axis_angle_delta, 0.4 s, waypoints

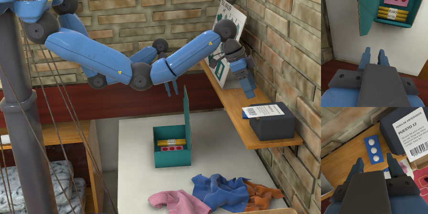R 762 -266 397, 38 -12 -92, -29 -96 0, 65. L 516 231 202, 20 -17 -96, -98 0 -21, 24. Base. Camera 445 -1567 946, 0 91 -41, 100 -3 -6

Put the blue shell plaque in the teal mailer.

right position: 1.4 -0.2 -2.1; rotation: 0.09 0.43 0.90 5.6
left position: 0.0 0.0 0.0
base: 0.0 0.0 0.0
